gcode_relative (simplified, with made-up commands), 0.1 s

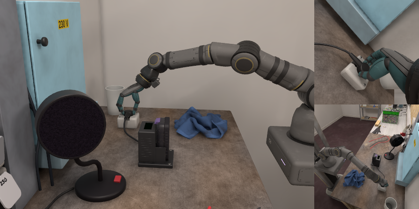R 699 -79 57, 3 6 -100, 99 12 3, 25, tips 12 21 104, 17 58 105, 3 58 105. Camera 506 999 447, 7 -95 -31, -100 -8 1

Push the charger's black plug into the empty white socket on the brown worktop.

G91 G1 X0.2 Y-0.1 Z3.9 A0.0 B0.0 C0.0 S9.3
M100 (thumb) -0.5 -7.8 7.7
M100 (index) 0.5 6.5 4.8
M100 (middle) -0.1 3.6 1.8
